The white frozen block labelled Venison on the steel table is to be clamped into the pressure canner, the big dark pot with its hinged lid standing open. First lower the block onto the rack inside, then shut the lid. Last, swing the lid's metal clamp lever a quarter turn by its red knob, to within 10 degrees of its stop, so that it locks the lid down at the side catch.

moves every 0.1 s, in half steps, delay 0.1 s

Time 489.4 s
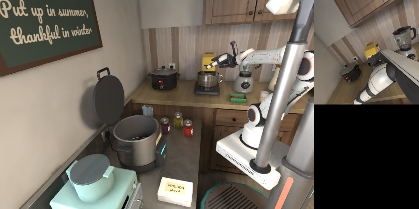C528 R596580551424543549552494585136t521485675i530648677m506649678r482650673l460647646e634546388

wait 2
Ri501500500m501500500r500485502l500497502
Ri503500500m502500500r501441491l502469509
Rm503500500r502417458l509424494
Ri502501500r503432425l510415454
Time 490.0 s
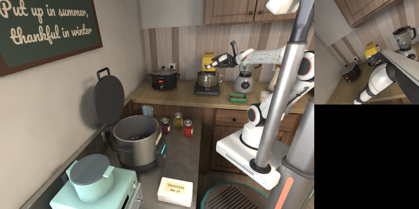C528 R596580551424543549552494585136t521485675i533648677m508649678r483586659l464605654e633546388

Rr502471437l506449436
Ri501500500l501487453
Rl500502483
Ri500499500r501500497l501502492
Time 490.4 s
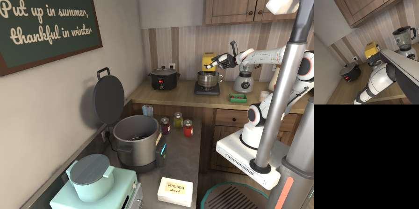C528 R596580551425543549552494585136t521484675i534647678m509649678r485557596l469554590e633546388

R482502497501494496500t500502500i500499500m500499500
R453506491500484492500t500509503i500497501m500496501r500501496l501500496
R426510483501474488500t500502501i501503499m500497500r500500499l500500499
R411510475502468484500
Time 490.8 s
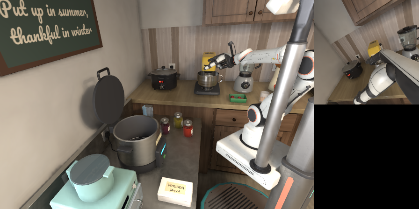C528 R587582549422548541542490590133t521490677i533642679m509646678r486557593l470555584e637545390

R407512469503466482500r500500501
R406512465503464482500i500504499
R408512459504464485500
R411512456506464485500
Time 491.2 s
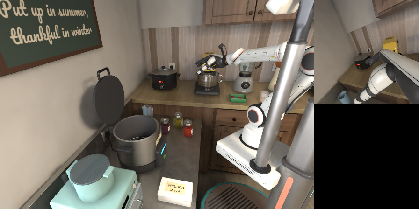C528 R566586540421558522516484597136t521487676i534645678m509646678r486557593l470556585e643542396

R416512453506464485500
R415514449506462485500
R418514444506464487500
R421514440508464488500
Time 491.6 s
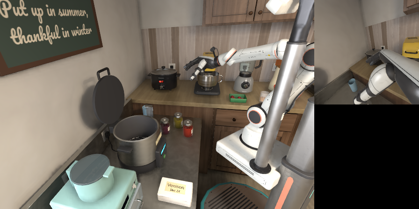C528 R549589529425566505488479597136t521487676i534646678m509646678r486557594l470556585e647540402

R426514438510462486500
R429514436510462488500
R431514435510464488500
R434514431510464488500
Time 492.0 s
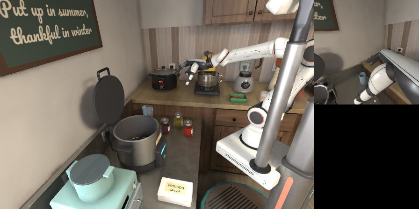C528 R533593515433574492461475588136t521487676i534646678m509646678r486557594l470556585e649538409

R437514428509462490500
R443514428511464491500
R448516425511464491500
R451516424510464493500
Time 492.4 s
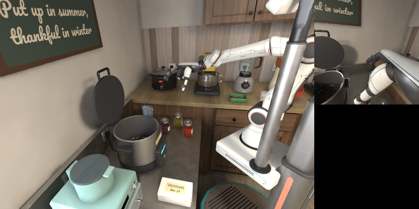C528 R521597498444581482437472572136t521487676i534646678m509646678r486557594l470556585e650536416

R453516424510462493500
R457514423512462493500
R462514423512464493500
R465516419512464495500
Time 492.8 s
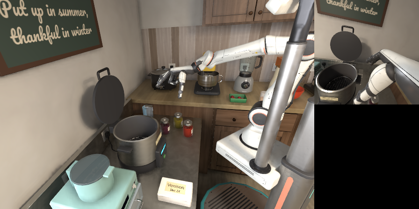C528 R512601482456587477418471549136t521487676i534646678m509646678r486557594l470556585e648535422

R467518420512462495500
R470516421512464495500
R475516420511464497500
R477516419511462497500
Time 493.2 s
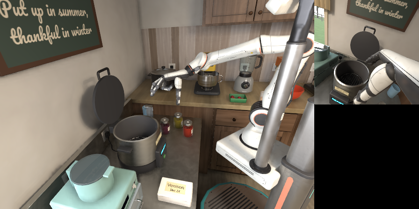C528 R505605464467591475407472522136t521487676i534646678m509646678r486557594l470556585e645534427

R481518422513462497500
R483518420513462499500
R487518421511464499500
R490516424511464499500
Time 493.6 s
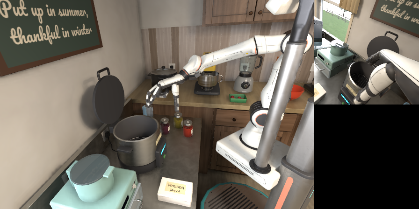C528 R502609449475594477404473496136t521487676i534646678m509646678r486557594l470556585e642533430

R492518425513464499500
R495518424512462501500
R497518424510462501500
R500518427510464501500
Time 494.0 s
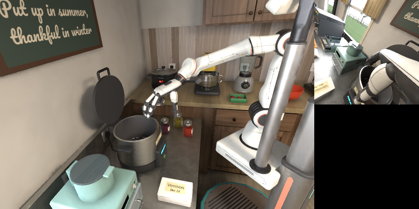C528 R500614433481596481409476468136t521487676i534646678m509646678r486557594l470556585e637532433

R501520430512464503500
R503520430510462503500
R504520433510462503500
R506520435510462503500
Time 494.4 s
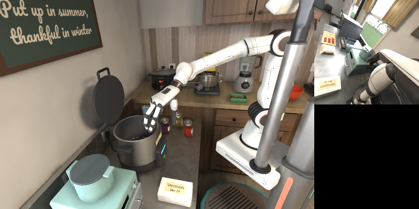C528 R500619416486598486424480439136t521487676i534646678m509646678r486557594l470556585e629532435

R509520438510464503500
R508522442509464505500
R509522446509464505500
R507524452509462505500
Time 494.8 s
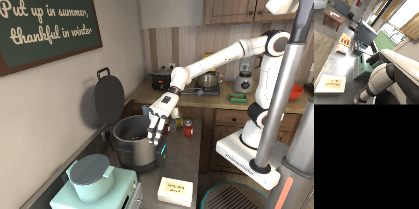C528 R501624405486599490441484421136t521487676i534646678m509646678r486557594l470556585e625532435

R510532459509462507500
R515544463509464507500
R525564476507470504500
R534586497505478504500
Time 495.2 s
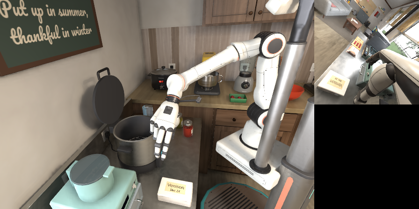C528 R504634396484599495468490406136t521487676i534646678m509646678r486557594l470556585e616534435

R541600516501488502500
R542602527500494500500
R537590529
R532576526
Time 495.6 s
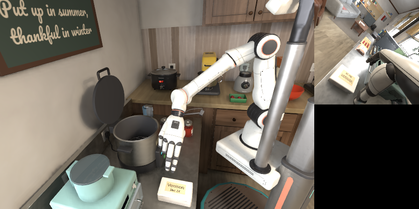C528 R513655400483598494474490404136t521487676i534646678m509646678r486557594l470556585e611535435

R522550517
R512522508
hold
hold
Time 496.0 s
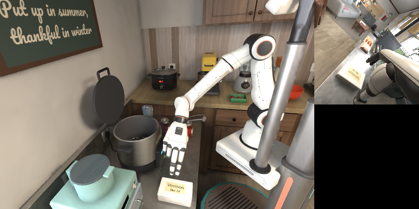C528 R515662402484598494474490404136t521487676i534646678m509646678r486557594l470556585e609535436

hold
hold
R502496501
hold
hold
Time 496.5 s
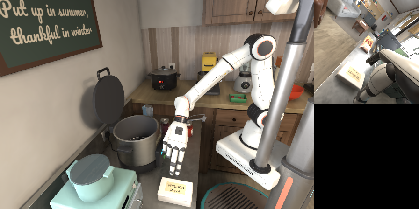C528 R515662402484599495474490404136t521487676i534646678m509646678r486557594l470556585e609535436

hold
R497522487501500496500
R491546473503500490500
R486562463504500487500
R485566458504500487500
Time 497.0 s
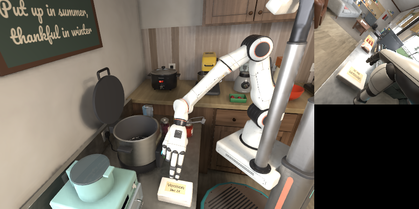C528 R515667399487599496474492404136t521487676i534646678m509646678r486557594l470556585e604537435

R486568461505500489500
R489566466505500491500
R493564473502500492500
R494560484
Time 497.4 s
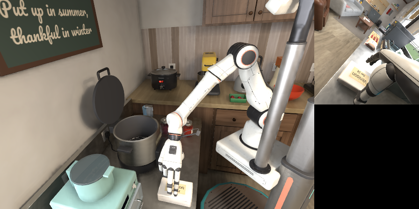C528 R512684390499600500474500404136t521487676i534646678m509646678r486557594l470556585e586545430

R498554493498502499500
R500550500
R500544500
R502538501
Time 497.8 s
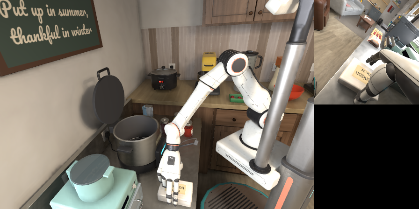C528 R511696389501600500473500404136t521487676i534646678m509646678r486557594l470556585e578551429

R501520502
R501506502
hold
hold
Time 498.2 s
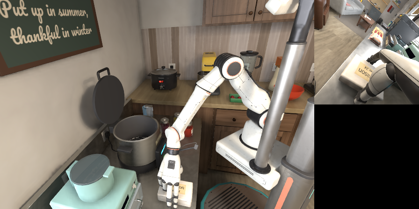C528 R511700389500600500473500404136t521487676i534646678m509646678r486557594l470556585e576552429

Rt500506501i500496500m500495500
hold
Rt500505500i500496500m500495500
Rt500503500i500496500m500495500
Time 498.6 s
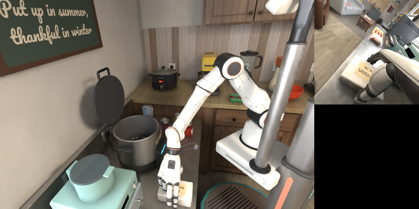C528 R511700389500600500473500404127t522493677i534642678m509641678r486557594l470556585e576552429

Rt500503500i500495500m500495500
Rt500504500i500496500m500495500
Ri500496500m500495500
Rt500503500i500496500m500495500
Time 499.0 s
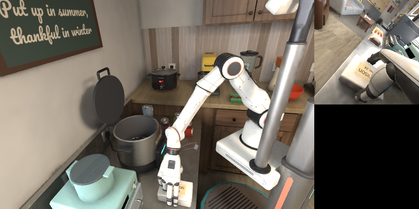C528 R511700389500600500473500404116t522498677i533635678m509634678r486557594l470556585e576552429

Rt500504500i500496500m500495500
Ri500496500m500495500
Rt500503500i500496500m501500500
R502498501t500499500i500496500
Rt500510501m500494500r500500499l501500499
Rt500524501i499490501m499487500r500500496l501500496
Rt501535499i499485501m499483499r500500496
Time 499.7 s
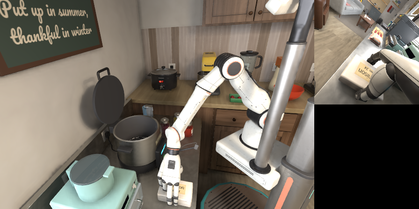C528 R511700389500600500473500404106t522503677i533630678m509630678r486557593l470556584e576552429

Rt501533499i499484501m500484498r500500496l501501496
Rm500483498r500500496l501501496
Rr500500496
Rr500501496l500501497
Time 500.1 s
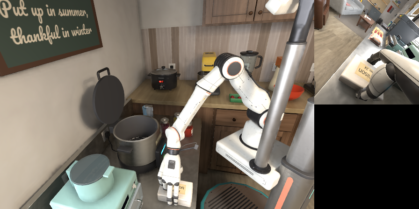C528 R511700389500600500473500404104t522504677i533629678m509629678r486557587l470557578e576552429

Rr500501496l500501497
hold
Rr499501497l500501497
hold
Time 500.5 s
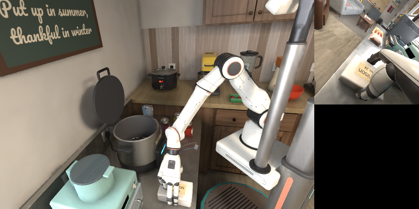C528 R511700389500600500473500404104t522504677i533629678m509629678r487558583l470558575e576552429

Rr499502498l500501498
R502486501
R502466501
R502438501t501533498r500502499
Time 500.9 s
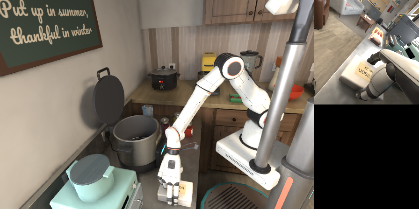C528 R511699389500600500473500404104t522504677i533629679m509629678r486559580l469559573e578551429

R503412503500502500500
R505398504500504500500
R511392505500506500500
R513388506501508498500
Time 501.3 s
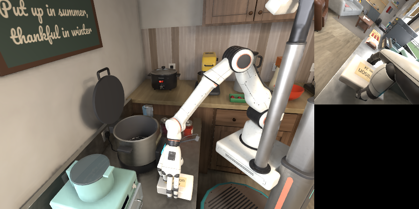C528 R512681389499600499471499404104t522504677i533629679m509629678r486561580l469559573e592542431

R513388506501508498500
R513386506501510498500
R513386506501510498500
R510388509501510498500
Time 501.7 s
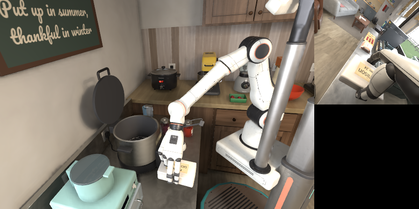C528 R514660390499600499465499406104t522504677i533629679m509629678r486561580l469559573e605536432

R504386514501514498500
R497388524501520498500
R488394536501528498500
R477410543501532498500
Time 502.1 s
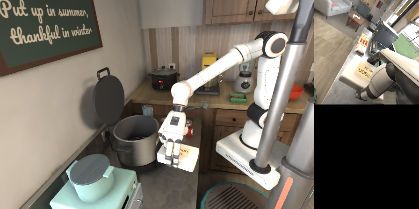C528 R514635394499600500453499412104t522504677i533629679m509629678r486561580l469559573e623533434

R469426550501536498500
R464446554500536500500
R459460557502538501500
R459474557502536501500
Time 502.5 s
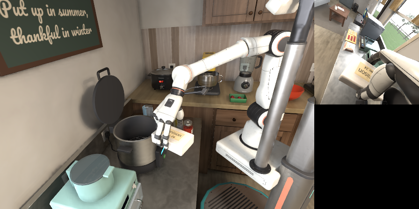C528 R508622405500600499431500428104t522504677i533629679m509629678r486561580l469559573e627532435

R455482558502536501500
R455490558501536502500
R455492558501538502500
R455492558501538502500
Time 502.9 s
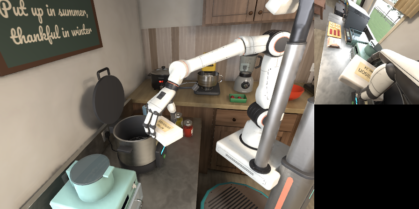C528 R498620418501600499414500449104t522504677i533629679m509629678r486561580l469559573e624533435

R455492558501536502500
R454494560503536503500
R455494558503536503500
R453492557501538502500
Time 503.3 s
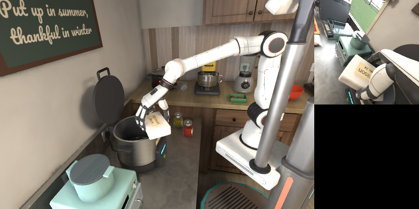C528 R488620430501600499403500475104t522504677i533629679m509629678r486561580l469559573e618533436

R455492558502538501500
R455494558504536501500
R455494558503536503500
R453492557503536503500
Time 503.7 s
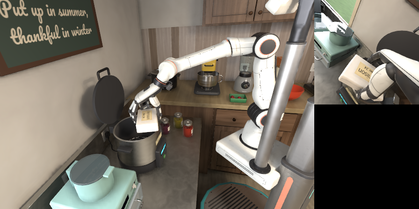C528 R477620443501600499400501503104t522504677i533629679m509629678r486561580l469559573e610535437

R453492557503536503500
R458492553503534503500
R465492544503528503500
R477492529503520503500
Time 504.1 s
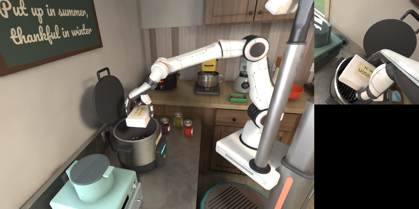C528 R468620454501600499404501529104t522504677i533629679m509629678r486561580l469559573e602537439

R490494514
R499492502502502501500
hold
hold
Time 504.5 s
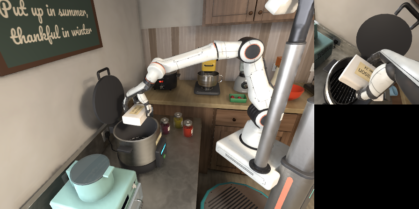C528 R465620457500600499406501535104t522504677i533629679m509629678r486561580l469559573e600538439

hold
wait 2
R504492499
hold
hold
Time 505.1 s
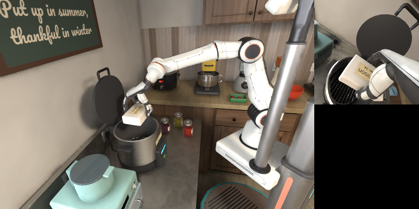C528 R465620457500600500406500535104t522504677i533629679m509629678r486561580l469559573e600538439

hold
R492524500500498500500
R481556501
R479582502500498500500
R485582502
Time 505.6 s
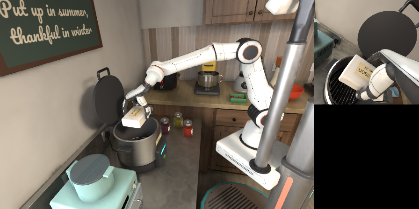C528 R463626457501600500406501534104t522504677i533629679m509629678r486561580l469559573e597539439

R495586503
R499588502
R502590501
R502586499
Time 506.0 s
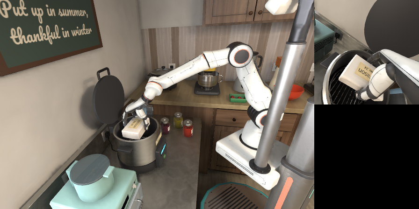C528 R461649458501600500406501534104t522504677i533629679m509629678r486561580l469559573e588544440

R504586499
R504584499
R502566499
R502548499
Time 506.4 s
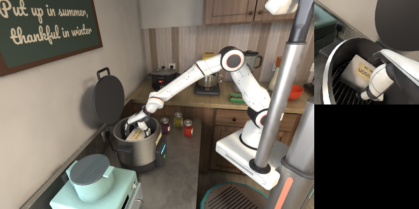C528 R461668457501600500406501534104t522504677i533629679m509629678r486561580l469559573e580549441

R502532501
R504526501
R502510501
hold
